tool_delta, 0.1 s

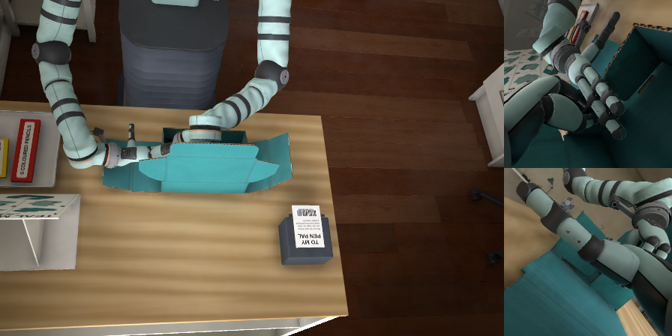R -30 1216 562, 56 83 5, 82 -56 5, 81, tips 103 9 32, 22 125 75, 5 128 87. L -11 1172 521, 1 96 -26, 100 0 6, 0, tips 13 -34 104, 18 -44 105, 3 -44 105. Base. Camera 1221, 18 89 42, 98 -19 0

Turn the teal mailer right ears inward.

R490496508501499500500t500501499i501497503m500501499 L501501503500501500501t508472485i498517490m501510495 B500500500
